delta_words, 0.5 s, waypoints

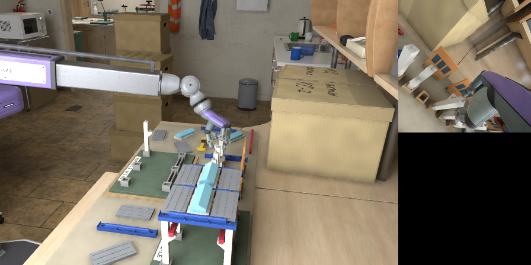R 77 508 1104, -5 97 -23, 98 0 -18, 12, tips 15 26 122, 15 69 123, 6 36 86, -9 31 78, -18 32 70. Base. Camera 673, 1 38 92, 100 -2 0

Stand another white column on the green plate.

R left 1 down 14 close 5t500503500i500495499m500500500r500500500l500500501 B500500500
